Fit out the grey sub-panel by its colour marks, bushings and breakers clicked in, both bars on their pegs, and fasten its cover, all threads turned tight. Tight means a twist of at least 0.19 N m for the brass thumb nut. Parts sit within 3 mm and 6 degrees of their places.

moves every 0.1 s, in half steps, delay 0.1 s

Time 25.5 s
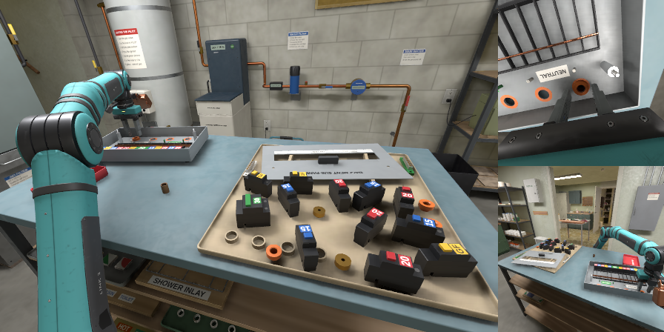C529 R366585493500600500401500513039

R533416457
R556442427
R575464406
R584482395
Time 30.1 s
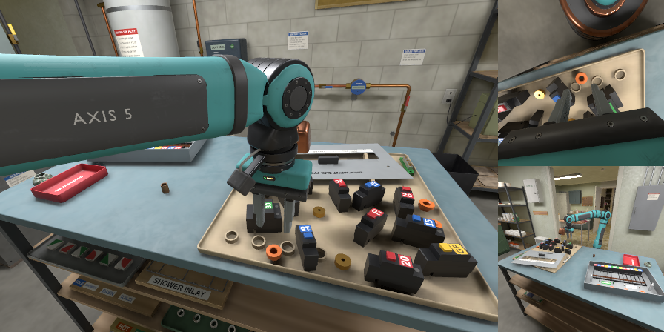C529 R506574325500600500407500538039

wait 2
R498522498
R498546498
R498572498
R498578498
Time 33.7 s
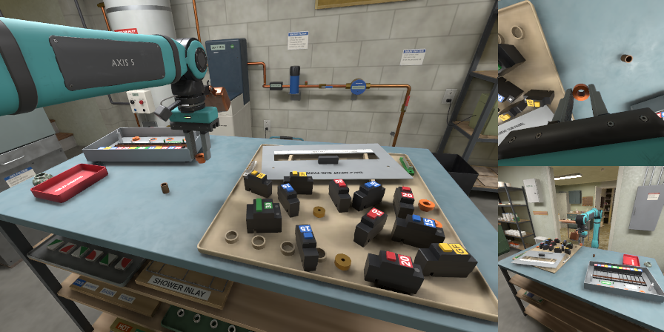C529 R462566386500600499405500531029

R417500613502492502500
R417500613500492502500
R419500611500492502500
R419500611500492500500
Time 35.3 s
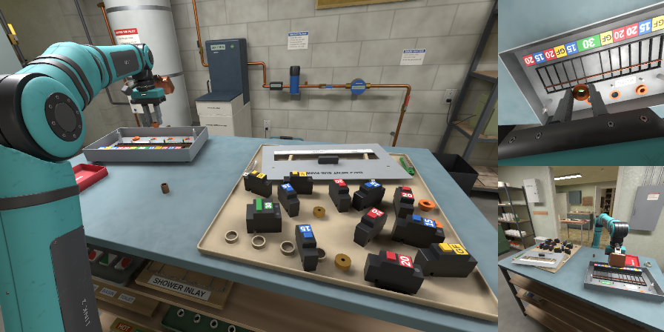C529 R404566466500600499401500515029

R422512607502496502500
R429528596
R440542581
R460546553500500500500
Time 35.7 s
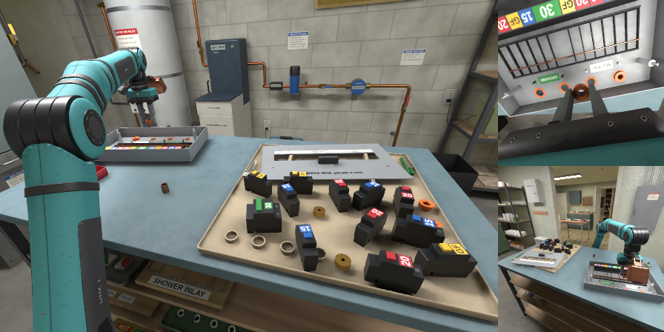C529 R390570484500600500401500513029

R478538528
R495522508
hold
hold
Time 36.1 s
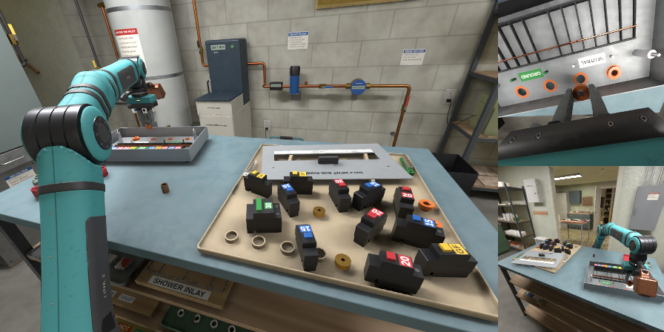C529 R386576490500600500401500513029

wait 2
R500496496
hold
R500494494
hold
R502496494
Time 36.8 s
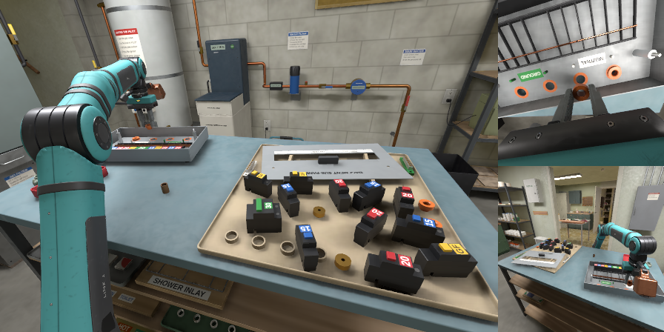C529 R386576490500600500401500513029

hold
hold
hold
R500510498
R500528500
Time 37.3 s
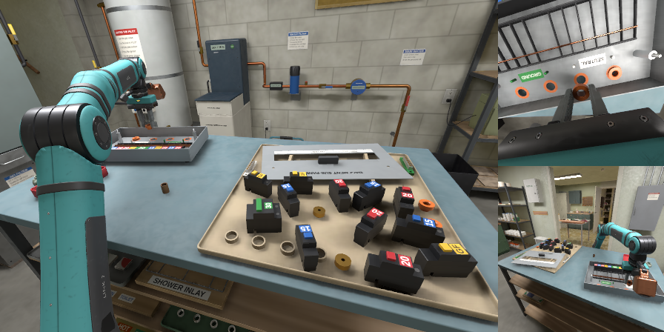C529 R386576490500600500401500513029

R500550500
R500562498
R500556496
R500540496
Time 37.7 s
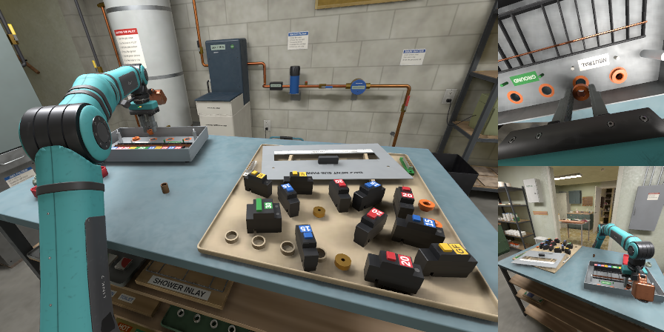C529 R386584490500600499401500513029

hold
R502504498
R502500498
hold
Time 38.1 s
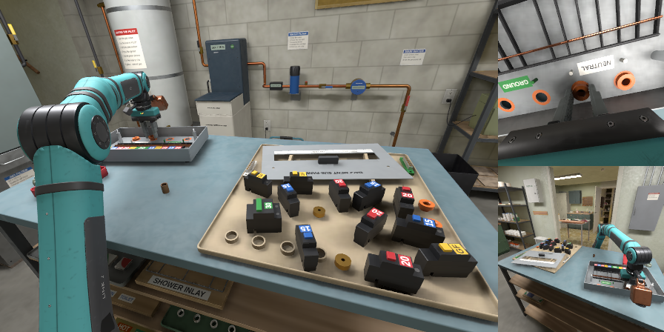C529 R386589490500600500401500513029

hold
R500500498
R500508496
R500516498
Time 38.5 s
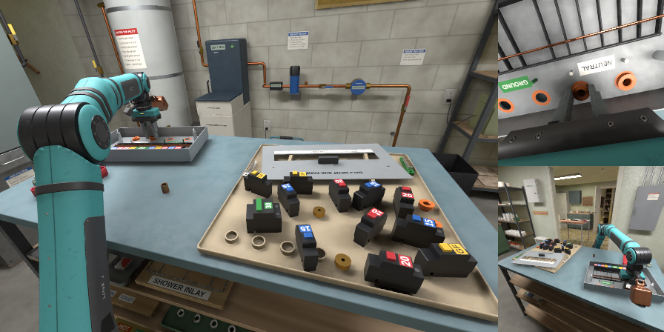C529 R386590490500600500401500513029

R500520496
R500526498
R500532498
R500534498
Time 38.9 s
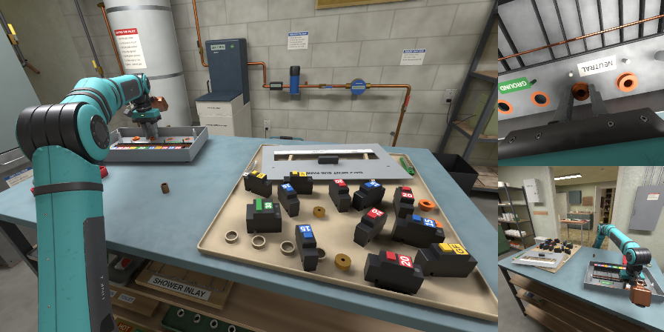C529 R386591490500600501401500513029

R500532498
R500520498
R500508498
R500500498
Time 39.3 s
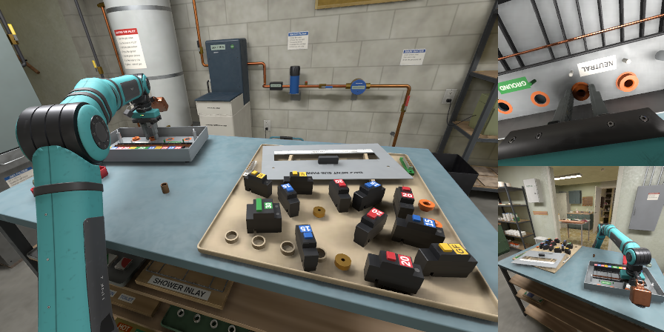C529 R386591490500600500401500513029

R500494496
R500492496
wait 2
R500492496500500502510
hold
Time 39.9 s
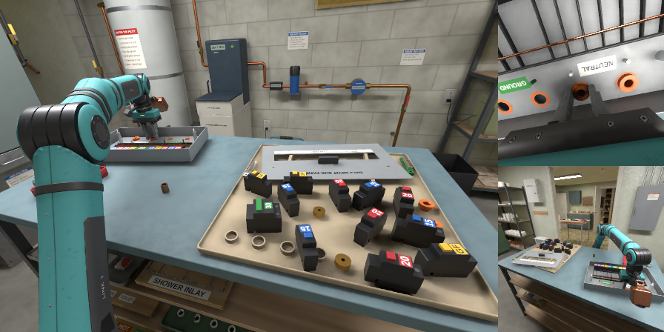C529 R386591490500600500401500513029

hold
hold
R500484498
R500460498
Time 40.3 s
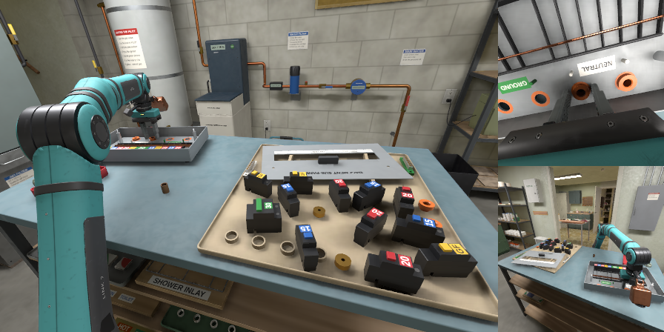C529 R386591490500600500401500513039

R500430498
R502406498
R517402487
R544416470
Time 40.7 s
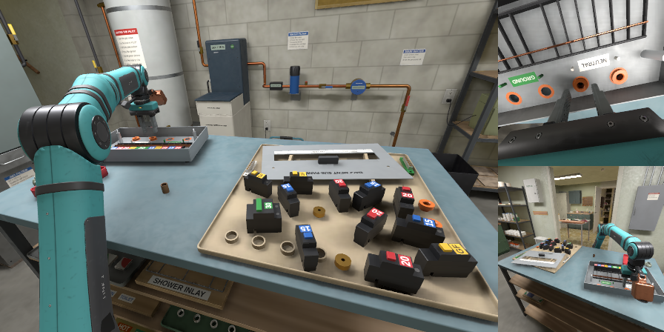C529 R386581490500600500401500513039

R574442450
R597466434
R608484425
R614492423
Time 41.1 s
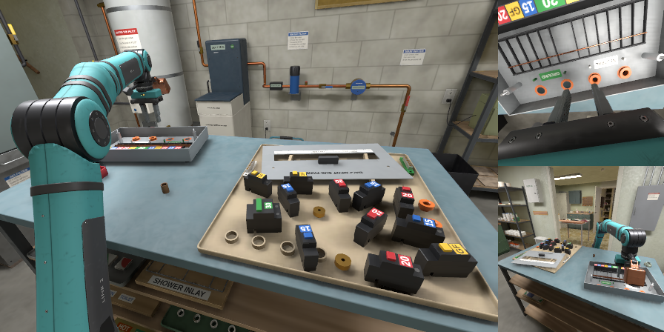C529 R397569483499600500401499513039

R614494423
R614496425
R614496425
R614496423
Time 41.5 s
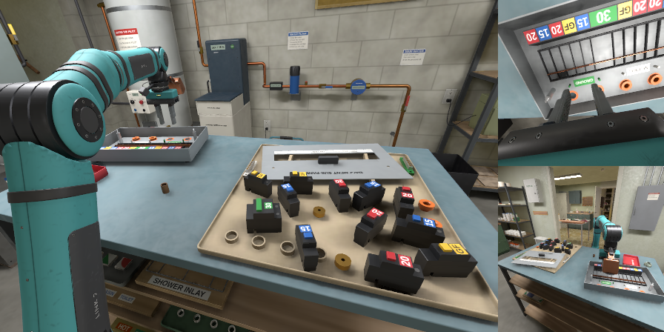C529 R417569470499600500401499513039

R614496423
R614496423
R614498425
R614498423
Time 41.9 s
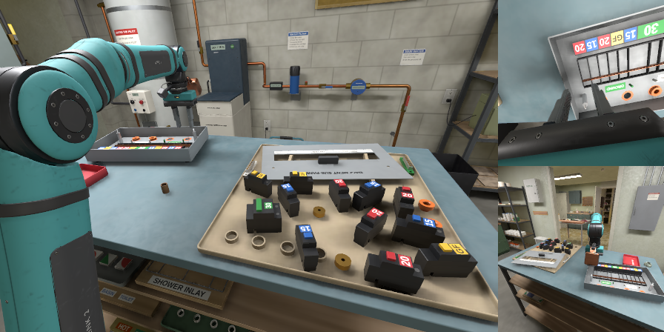C529 R438569457499600500401499513039

R614496423
R614496423
R614496425
R614498425
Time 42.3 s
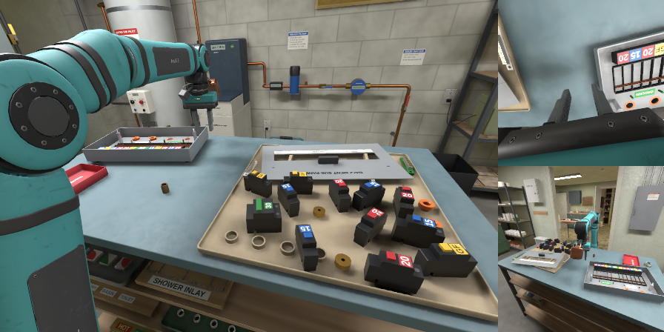C529 R459569444499600500401499513039

R614496423
R614496423
R614496423
R614496425
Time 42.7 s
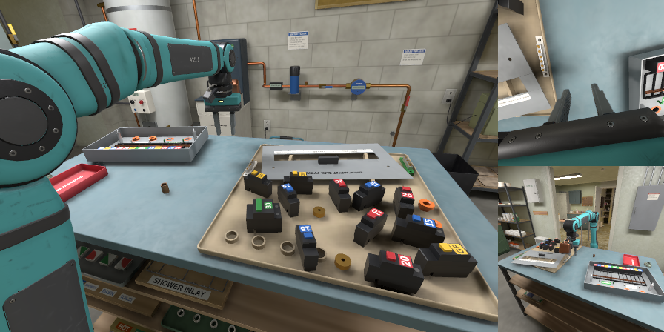C529 R479569431499600500401499513039

R614498425
R614498425
R614498423
R614496423
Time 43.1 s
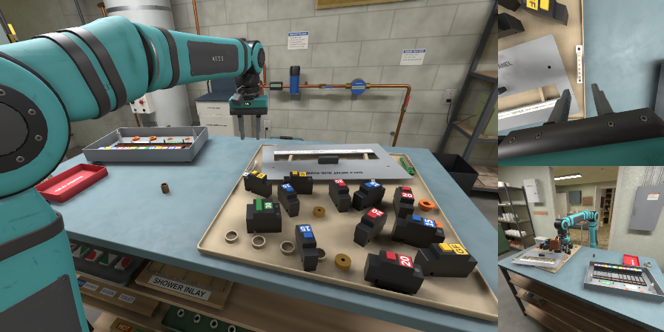C529 R500569418499600500401499513039

R614496425
R614498425
R614498425
R614498425
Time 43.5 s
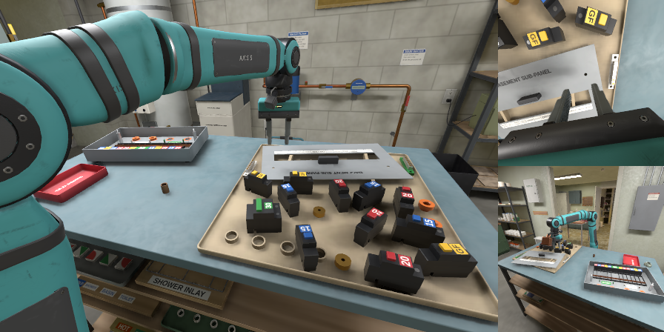C529 R520569404499600500401499513039

R614496425
R614498425
R612498425
R612498425
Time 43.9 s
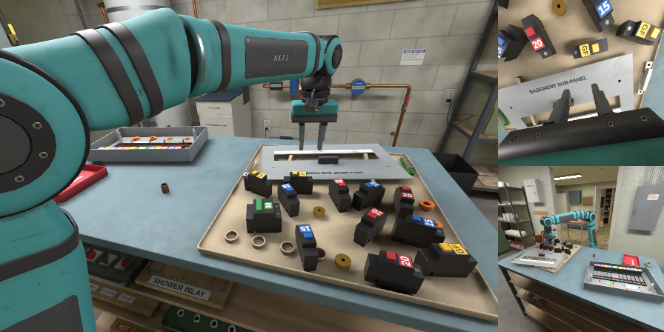C529 R541569391499600500401499513039

R612498425
R612498425
R612498425
R612498425
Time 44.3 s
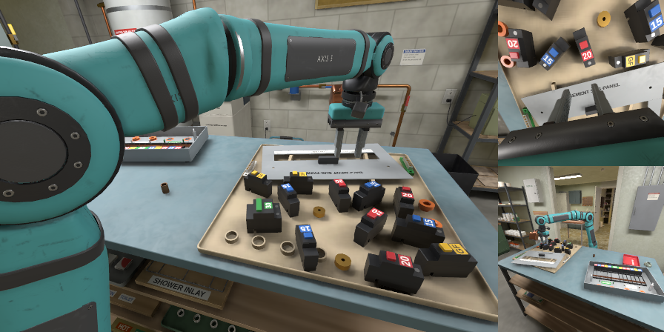C529 R562569378499600500401499513039

R612498425
R613502427
R609506429
R601512434
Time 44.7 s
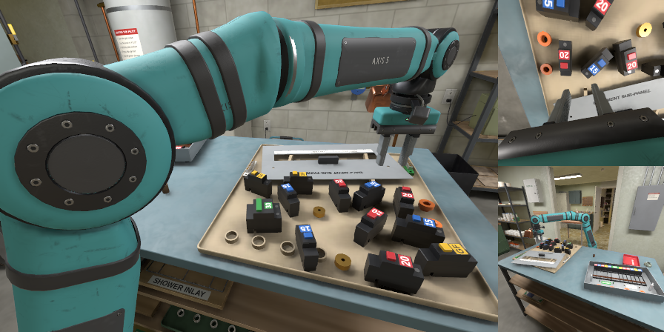C529 R582569365499600500401499513039

R580518445
R553522464
R526518480
hold
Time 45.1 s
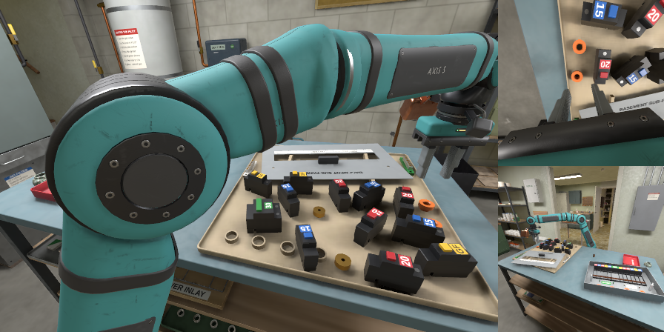C529 R598572355499600500401499513039

hold
R498498500
hold
hold
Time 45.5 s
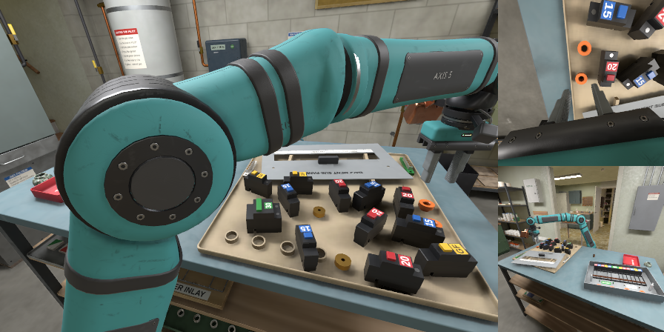C529 R600574354499600500401499513039

hold
hold
R494498502
hold
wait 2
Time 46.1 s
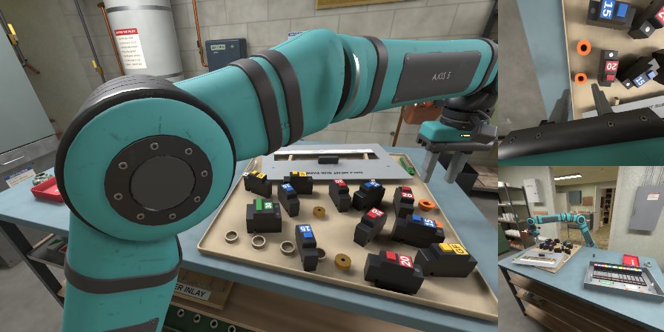C529 R599574354499600500401499513039

R496518500
R496542500
R496570500
R496578498
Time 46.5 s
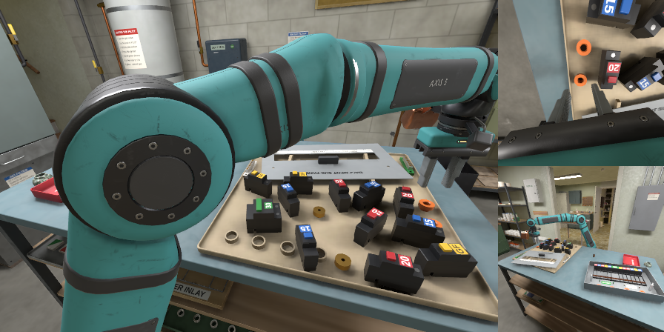C529 R599579354499600500401499513039

R496568498
R498548498
R498524500
hold
